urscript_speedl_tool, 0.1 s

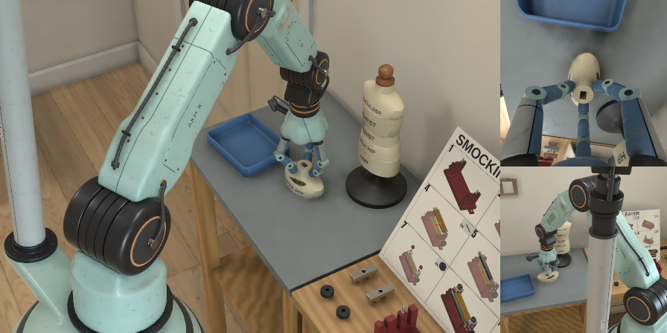R 68 1152 1290, 0 100 0, 97 0 23, 30, tips 0 -23 146, 19 12 146, -20 11 146. Base. Camera 1206, -3 67 75, 100 4 0

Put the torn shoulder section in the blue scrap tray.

speedl(in_tool([0.000, 0.001, -0.016, 0.00, 0.00, 0.00]), a=5)
rq_move(229)
set_thumb([0.000, 0.000, 0.000])
set_index([0.000, 0.000, 0.000])
set_middle([0.000, 0.000, 0.000])
set_base([0.000, 0.000, 0.00])
